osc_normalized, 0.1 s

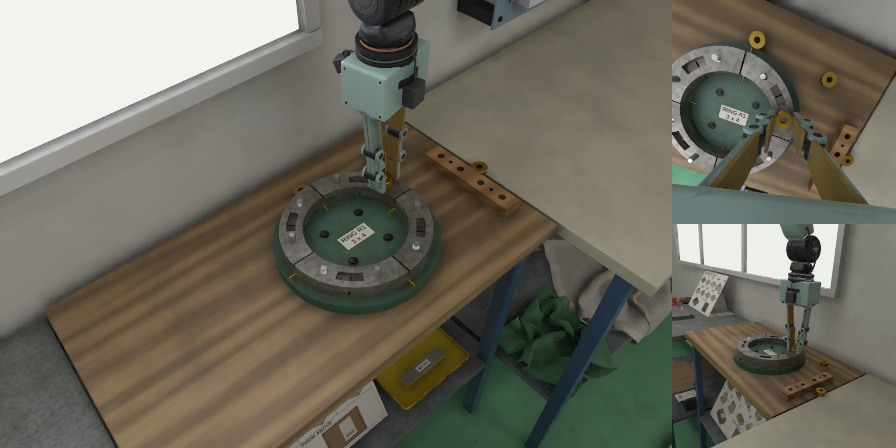R 39 -746 900, 0 0 -100, -98 -20 0, 30. Base. Camera 554 -224 1585, -41 -53 -74, -76 65 -5

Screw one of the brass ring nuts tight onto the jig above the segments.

[0.000, 0.000, 0.000, 0.000, 0.000, 0.000, 0.48, 0.000, 0.000, 0.000]
